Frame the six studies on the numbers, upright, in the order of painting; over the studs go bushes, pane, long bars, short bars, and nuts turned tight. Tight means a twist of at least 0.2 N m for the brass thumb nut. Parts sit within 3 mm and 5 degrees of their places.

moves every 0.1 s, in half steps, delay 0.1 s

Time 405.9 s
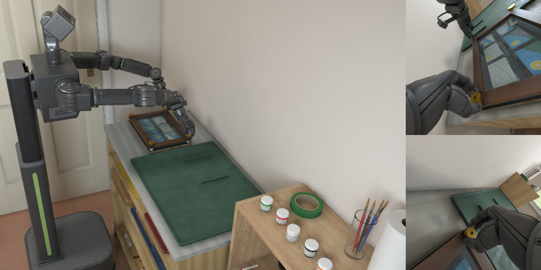C531 R496773703500600500577500436018t513524604i520554605m505555604r492536547l482535543e446698655 L461772772500600500424500565018t512476604i520444605m504445605r492464547l482465542e374708779

R501496498500422500500t500499500i500501500m500502500e522474444 L499496497502420501500t500501500i500498500m500499500
R501496498500406500500t499499500i500502500m500503500 L499498497501404498500t501501500i500497500m500498500e482448523
R499498497500398500500t499498500i500504500m500504500 L498498495501398498500t501504500i500496500m500496500l500500501e492448514
R497498497502396501500t499498499i500503500m500502500 L498498493499396497500t501505500i500496500m501495500r500500502
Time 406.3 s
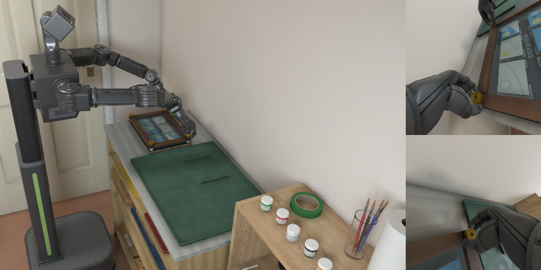C531 R497772703500600499596500471024t514521604i520556605m505558604r492536547l482535543e449694647 L461773773498600501404498528023t511478604i520441605m504443605r492464548l482465542e370702783

R496500499502390501500i500501500m500500499e514494418 L498496495499390497500m501497501r500500503l500501503
R496498499502380501500t500498500m500499500r500499501l500499501 L501496498500378496500i500501500r500502505l501502504
R496498499502374501500t499498500i500501500m500501500r500498503l500500502 L503494499501372496500r500500503l501501505
R496498499502382501500m500502501r500499505l500498504 L503494499502378494500r500500502l500500503
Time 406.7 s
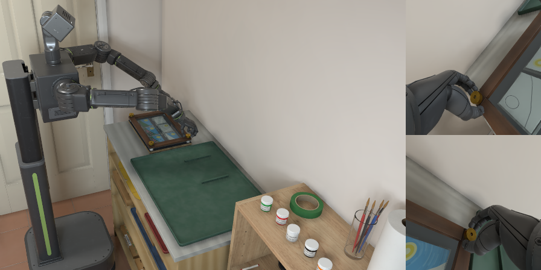C531 R496773703499600499592501539028t513518604i520559605m505559604r492535548l481535544e452691632 L460773772498600499408498460030t512482604i520439605m505439606r492465552l482467547e372699782

R498498499503394499500t499500500i500502500r500499504l500499503 L500494500503392497500r500500502l500500502e551518457
R500496500503404499500l501498503 L497498501503402499500
R499494502503410497500r500500502l501499502e499546474 L497498501500406500500l500500501e559506446
R501492503503412497500r500500502l501499502 L496498499500408500500r500501501l500500501e565494437
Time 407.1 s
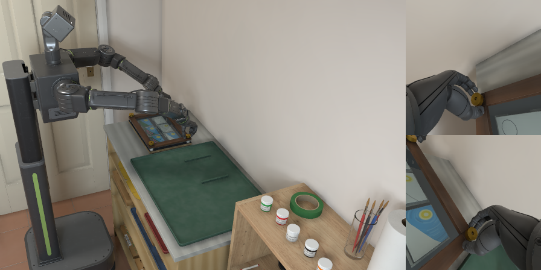C531 R496773703499600498558502582030t513518604i520561605m505560605r492534552l482533548e453691627 L461772772500600499444499417030t512482604i520440605m505439606r492465554l482467549e380701776

R500496500503410499500e488606480 L496498499502408501500e572482425
R500498496502406501500r500500502l500500501 L497498497502404501500r500501501e573476415
R498500495504404501500 L496498499502404501500e575482405
R494498498504424500500l500500501 L498494499502424501500e557490419
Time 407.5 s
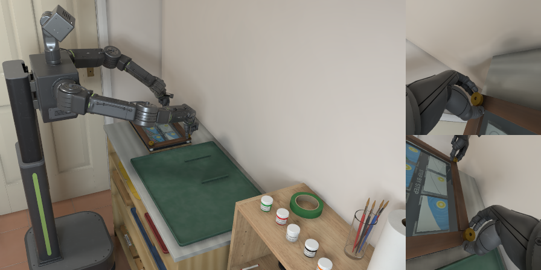C531 R497773703500600498513502599030t513518604i520561605m505560605r492534555l482532549e451705626 L461773772500600500491500400030t512482604i520440605m505439606r492466555l482467550e390698765

R493498502504452500500 L498494499500452500500
hold
hold
R496496500
